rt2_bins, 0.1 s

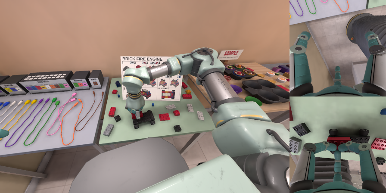R 423 -79 64, 1 0 -100, -54 -84 -1, 6, tips 0 -12 133, 9 5 132, -9 5 132. L 299 368 290, 0 0 -100, 17 -99 0, 142, tips 0 82 147, 71 -41 147, -71 -41 147. Base. Head -18 45. Camera 102 -23 527, 67 -22 -71, -31 -95 0

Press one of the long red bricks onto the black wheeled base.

0 129 129 127 128 128 128 241 128 128 128 128 128 128 128 128 128 128 128 128 128 128 128 0 128 128 128 128 128 128 128 128 128 128 128 128 128 128
